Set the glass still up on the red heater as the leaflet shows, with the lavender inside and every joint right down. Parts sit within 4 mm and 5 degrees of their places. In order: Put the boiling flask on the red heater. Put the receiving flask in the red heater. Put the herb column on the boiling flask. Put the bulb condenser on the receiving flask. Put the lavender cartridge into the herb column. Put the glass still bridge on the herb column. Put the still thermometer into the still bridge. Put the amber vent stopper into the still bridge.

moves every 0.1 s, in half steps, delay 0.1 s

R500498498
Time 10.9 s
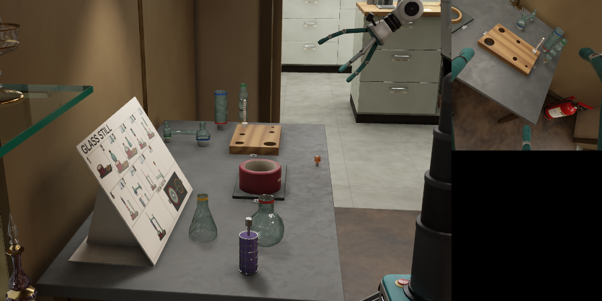C519 R588596756421562501502500600175t500404700i583548700m417548700e660464771

B501504500
B504514500
B507529500
B510542500
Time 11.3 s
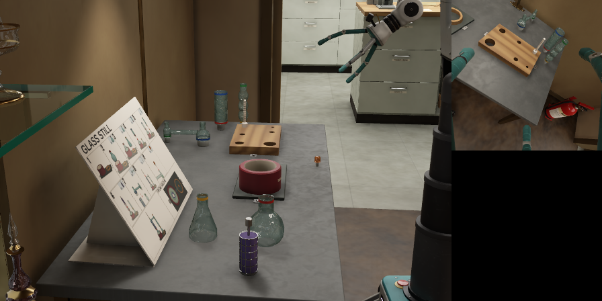C519 R587596755421562501502501600175t500404700i583548700m417548700e660464769

B513553500
B515560500
B516562500
B516559500
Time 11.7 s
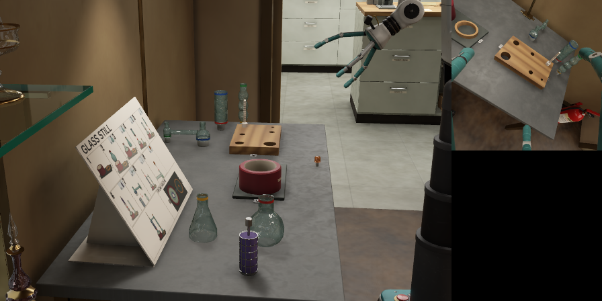C519 R581595734421562501502500600175t500404700i583548700m417548700e654463749

B514553500
B511544500
B508532500
B505519500
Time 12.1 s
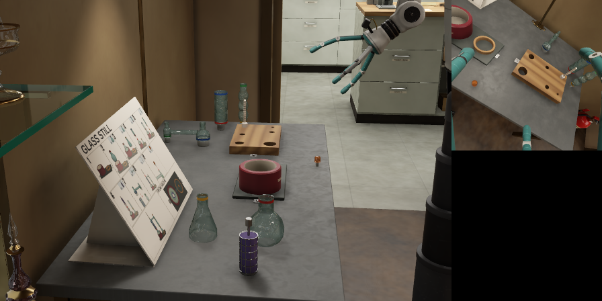C519 R574595708421562502502500600175t500404700i583548700m417548700e647464727

hold
hold
hold
hold
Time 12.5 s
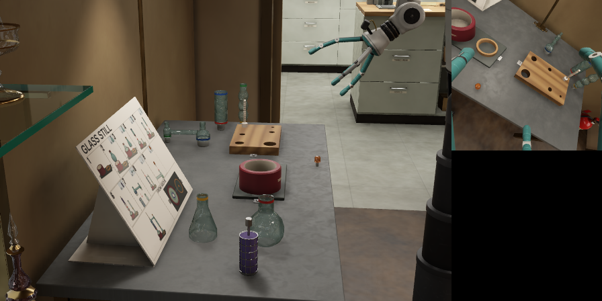C519 R573595707421562501502500600175t500404700i583548700m417548700e646464722

hold
hold
hold
hold
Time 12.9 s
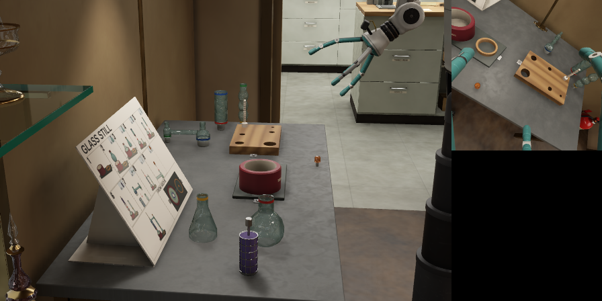C519 R573596707421562501502501600175t500404700i583548700m417548700e646464722

hold
hold
hold
R499498496
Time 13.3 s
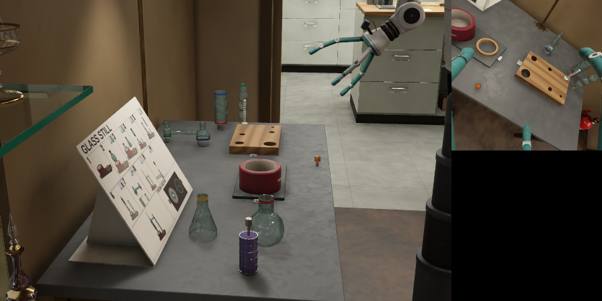C519 R573595707421562501502500600175t500404700i583548700m417548700e646464722

R498500493496502499500
R494504490492504500500
R491508485486506499500e509514506
R488510481480508499500e515520508
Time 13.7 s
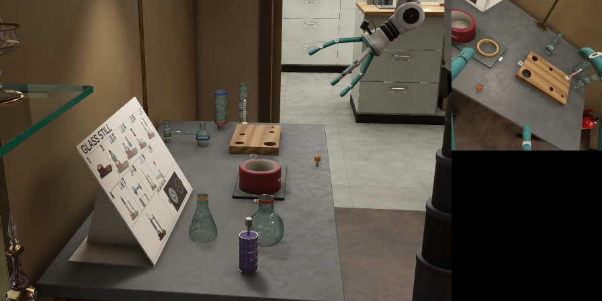C519 R573596706422562501503503600175t500404700i583548700m417548700e646464722

R483514475472512497500e520524509
R479516470466514496500e519530513
R474518465460516494500e521536514
R471520460456518493500e521540516
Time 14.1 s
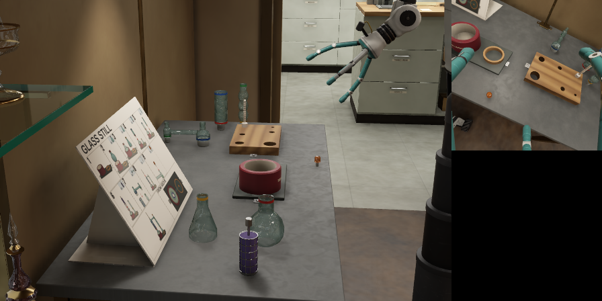C519 R570598703422563496509518598175t500404700i583548700m417548700e649467723

R466522454453520490500e518544517
R463522452449522489500e520552517
R455520450446526486500e518554519
R451518447444528484500e516560518
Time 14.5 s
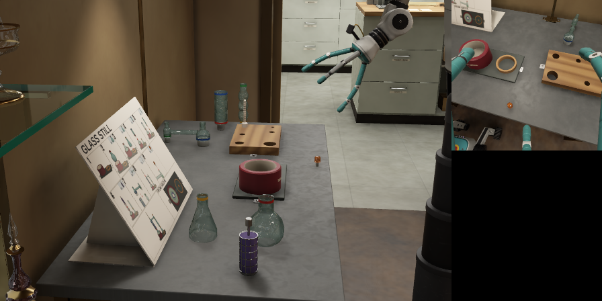C519 R565602696424564488521541589175t500404700i583548700m417548700e652474726

R448516446443528482500e510562519
R444514445444530478500e503564519
R440514444442532475500e497570520
R438512443443536471500e489574520
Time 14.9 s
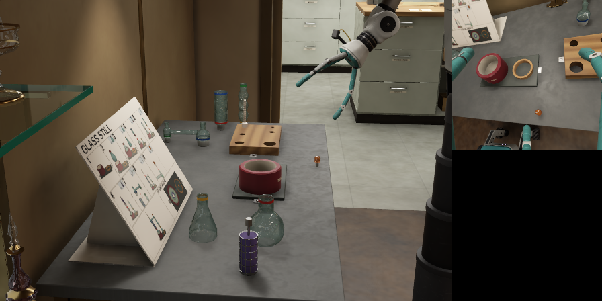C519 R557605688428566479538563568175t500404700i583548700m417548700e655483728

R436512441444538468500e482576522
R436510441445542464500e470578521
R437508439446544460500e458572520
R432502442450548459500e450574518
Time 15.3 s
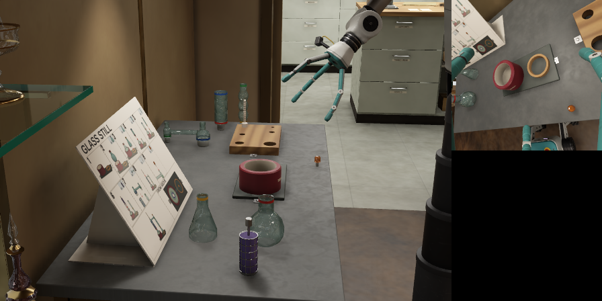C519 R548607679435570471560571537175t500404700i583548700m417548700e653494731

R431496446453552455500e438570516
R434488451458552454500e438560516
R436480457464554456500e435552513
R438470466469556457500e430542507
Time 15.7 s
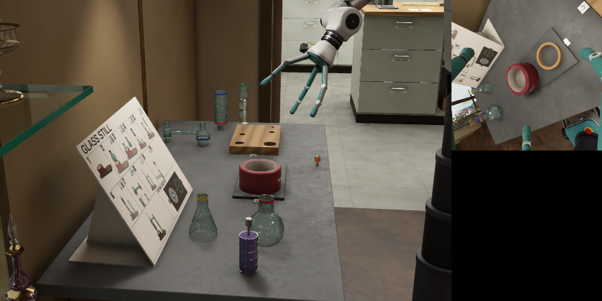C519 R539608672443576469579561505175t500404700i583548700m417548700e645505734

R439462472475558461500e429534505
R441454481478560464500
R441446487483562467500
R446442493487564470500
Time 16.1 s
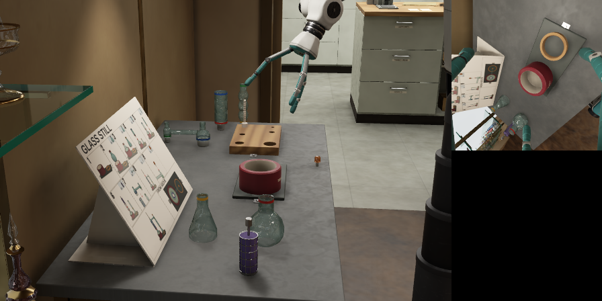C519 R530603668452583472587541472175t500404700i583548700m417548700e634512735

R450436496490564473500
R452430501493566478500
R457426506496564483500
R461424509497562487500
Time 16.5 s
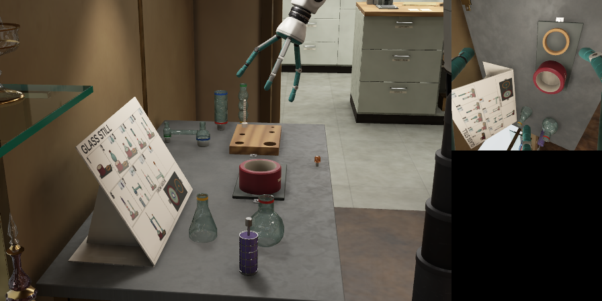C519 R521593669458589483574524438175t500404700i583548700m417548700e622514735

R467422510500560490500
R470424511500558494500
R475426510501554496500
R479430511502550499500
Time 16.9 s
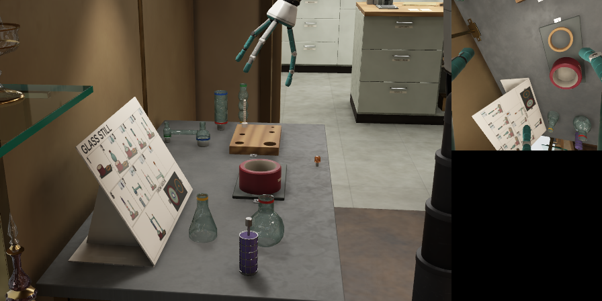C519 R515582672459591496552520417175t500404700i583548700m417548700e612514733

R483434510502546500500
R487440509502540500500
R490446508501534502500
R494456507501528502500
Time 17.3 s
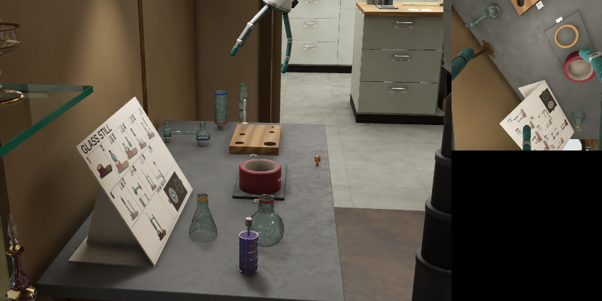C519 R513573674460591505533520408175t500404700i583548700m417548700e605513732

R495464505501522502500
R498474501501514502500
R500484500502508500500
hold
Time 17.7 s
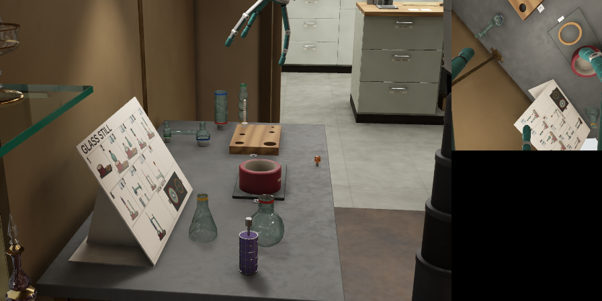C519 R511567676460591511519521404175t500404700i583548700m417548700e602512731

hold
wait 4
R503496495
R504496493
hold
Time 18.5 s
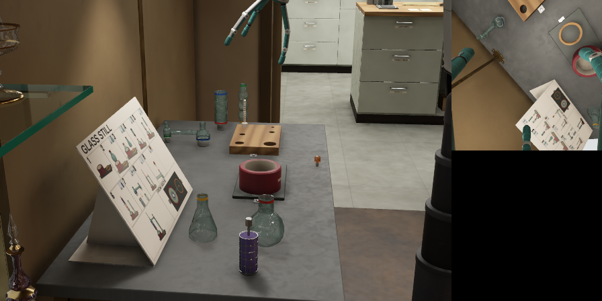C519 R511567676460591512518521404175t500404700i583548700m417548700e601512730

R503496495
hold
hold
R503502486500498502500t500504500i496498500m504498500
R504508474500496502500t500510500i491495500m509495500
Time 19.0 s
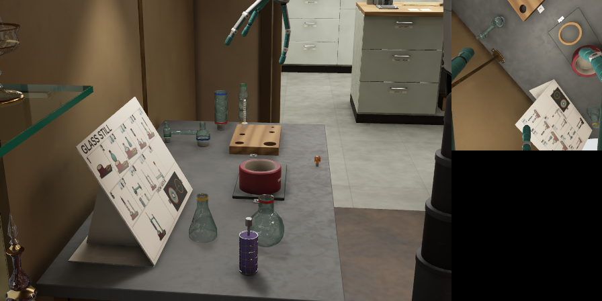C519 R512567676460591512518521404175t500404700i583548700m417548700e601512730

R504518458500492502500t500512500i490494500m510494500
R505524446500488500500t500511500i491494500m510494500
R505532431500484500500t500511500i490494500m510495500
R507536423500482500500t500511500i490495500m510495500
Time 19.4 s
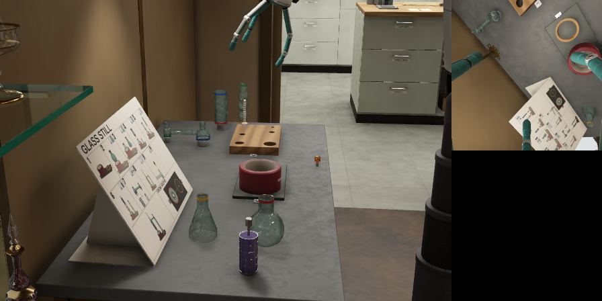C519 R512569670459591510522521405150t500419700i571540700m430540700e599512730

R507538415500482502500t500511500i490495500m509495500
R507540413500482502500t500511500i490495500m509494500
R508540411500480502500t500511500i491494500m509494500
R505540413500480502500t500511500i490494500m510494500
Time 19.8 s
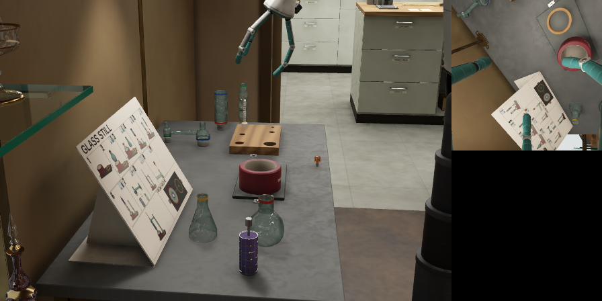C519 R512576657457590506531521407121t500434700i558534700m442534700e592515727

R505540413500480500500t500511500i490494500m510494500e453514474
R505540413500480500500t500511500i490494500m510494500e453518472
R508540411500480500500t500512500i490494500m510494500e452518469
R508540411500480502500t500512500i490494500m510494500
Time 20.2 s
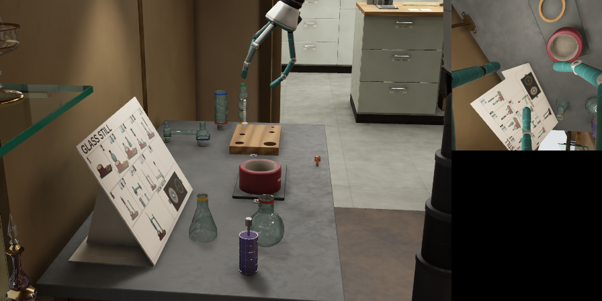C519 R513582643457590502541521411092t500448700i545526700m455526700e583518722

R508542411500480502500t500512500i490494500m510494500
R505540413500480502500t500501500i498499500m502499500
R505542413500480502500t500512498i485491497m515491497
R505542413500480502500t500503500i498499500m502499500
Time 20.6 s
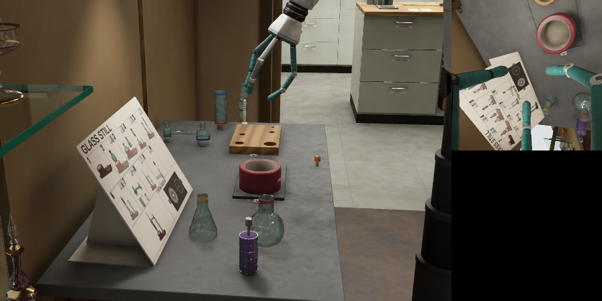C519 R513589630456590497550522416071t500458700i536521700m464521700e575522716

R507542413500482502500t500503500i496498500m504498500e457526458
R507540413500482502500t500498501i503502501m497502501
R505540413500480502500
R507542413500480500500
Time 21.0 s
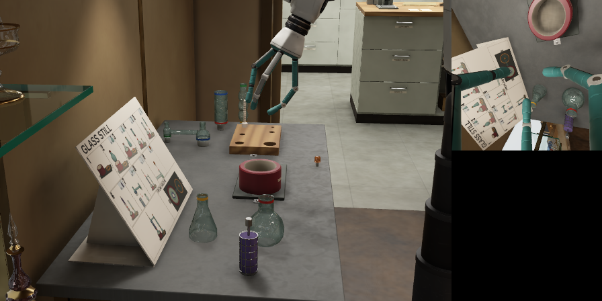C519 R514596616456590493558522422059t500463700i531518699m469518699e567527708

R505542413500480502500
R505542413500480502500
R505542413500480502500e466528448
R505542413500480502500
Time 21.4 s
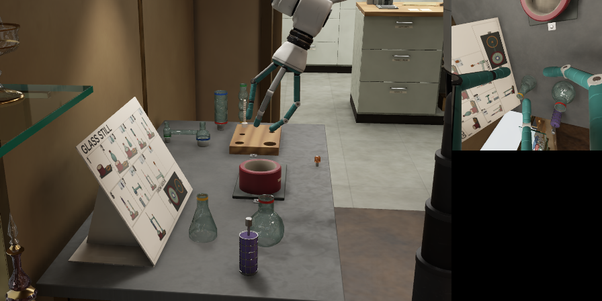C519 R514602604457589488565522428060t500464700i531518699m469518699e560532700

R505540413500480502500
R505540413500480502500
R507540413500480502500
R505542413500482502500e473526442
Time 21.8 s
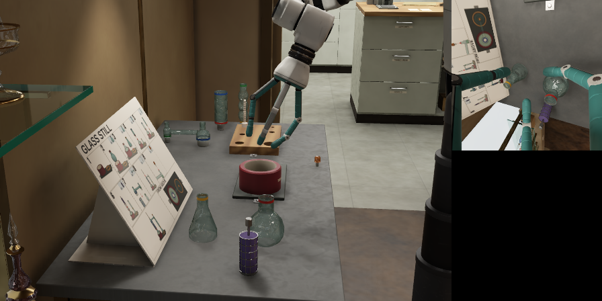C519 R515609591458589484573523435060t500464700i531518699m469518699e554537690

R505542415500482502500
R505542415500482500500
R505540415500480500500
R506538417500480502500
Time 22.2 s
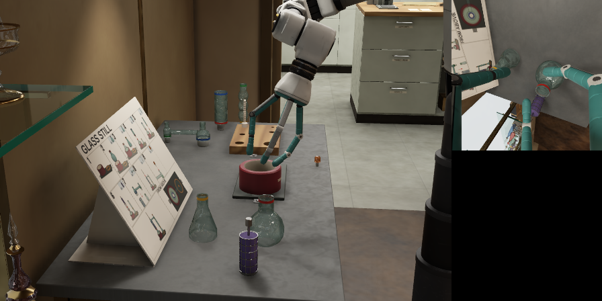C519 R515616575459589479579523443060t500464700i531518699m469518699e550541680

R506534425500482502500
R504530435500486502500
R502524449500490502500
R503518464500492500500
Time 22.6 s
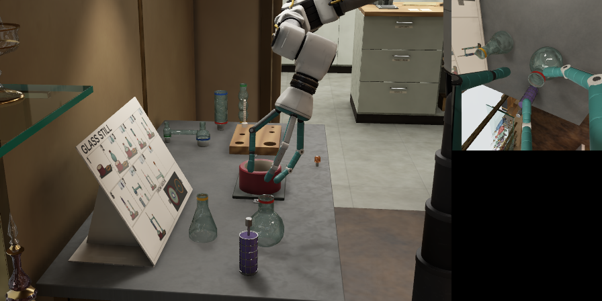C519 R516622564461589475584523451060t500464700i531518699m469518699e547545671

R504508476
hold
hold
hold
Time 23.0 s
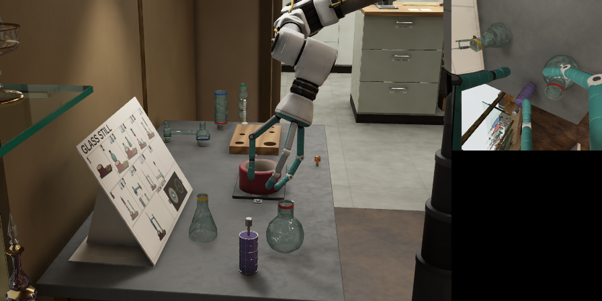C519 R516624560462589474585523453060t500464700i531518699m469518699e547547667

hold
R517496488500496500500e498496501
R535494476500492500500e496498491
R555500460500488500500e495504478
R565514452500486500500t500503500i498499500m502499500e498516468
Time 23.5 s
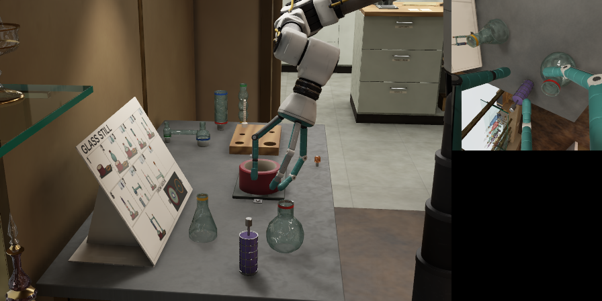C519 R519623558462589473586523455060t500464700i531518699m469518699e546547666

R556538458500486500500t500505500i496498500m504498500e503526472
R536556470e509534480
R516564483500494500500t500504499i496497499m504498499e513532491
R506558491t500508498i490494498m510494498
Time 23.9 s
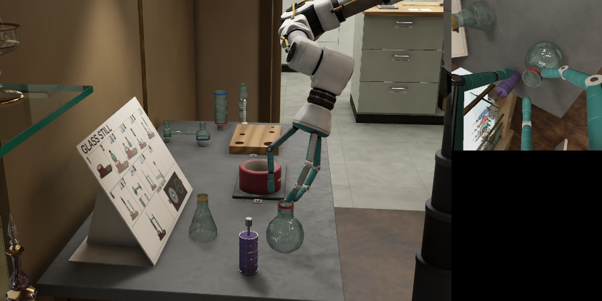C519 R527629552464589471589523461051t500468700i528516699m472516699e546550661

R501538494t500500501i500500501m501500500
R503522497t500498501i502502501m498501501
Rt500496501i505503501
Rt500504500i497498500m502499501
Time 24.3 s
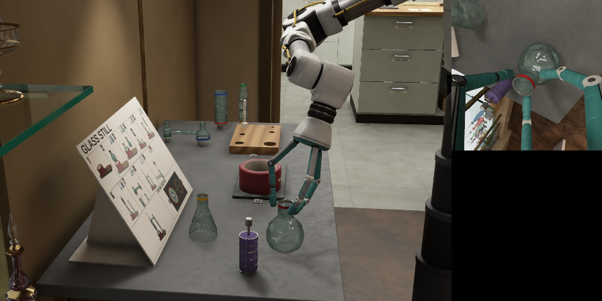C519 R527635551465589470590523462046t500470700i525515699m475515699e548554660

Rt500510500i491495500m508495500
Rt500503499i497498499m503498499
Rt500506498i492495498m508495498
Rt500507497i492495497m508495497
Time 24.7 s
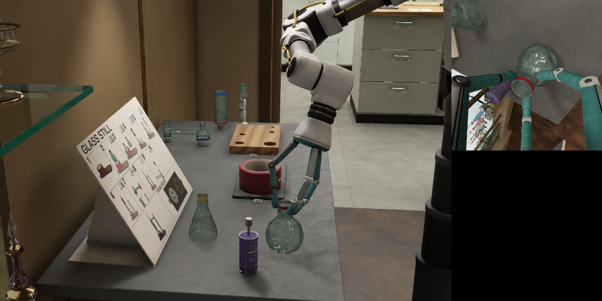C519 R527636552465589470590523462037t500475699i521512699m478512699e548554660

Rt500506499i495497499m506497499
Rt500506499i494497499m506496499
Rt500507499i493496499m508495498
Rm509494497
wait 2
R500478500500502500500
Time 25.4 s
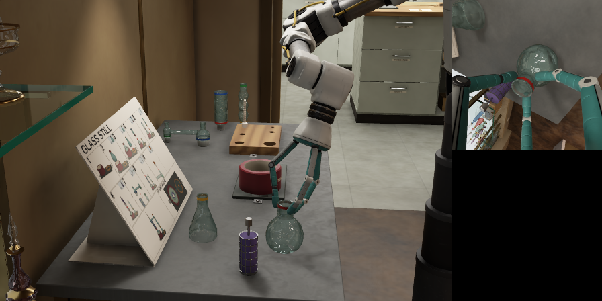C519 R527636552465589471590523462033t500477699i519511698m480512699e548554660

R500458506500504500500
R495436530500512498500
R493426560500518498500e497460553
R487426592501524496500t500507498i493497498m508492497e504454575
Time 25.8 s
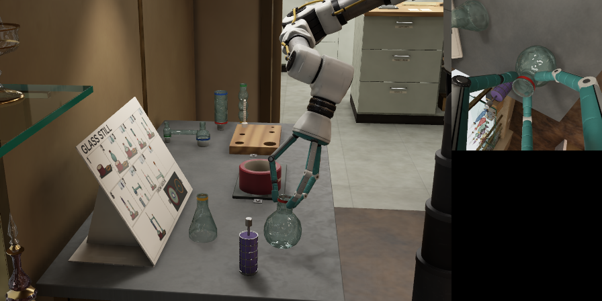C519 R527631553465589471589523460032t500477699i518510699m481512699e547552661

R484434614501528496500t500508498i491496498m509491497e514454592
R481442625503530495500t500509497i490495497m511490496e522458600
R480450629503532495500t500510497e531462600
R482454631503530495500m512491496e538462604
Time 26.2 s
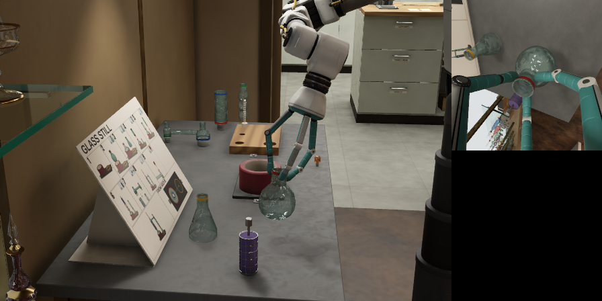C519 R524621569463590477583521448031t500478699i517511699m480511699e549545674

R482460631503532495500i491494497e544462604
R483462634503530497500e552462604
R485468636503532497500e559464601
R485472636503530497500e566464601
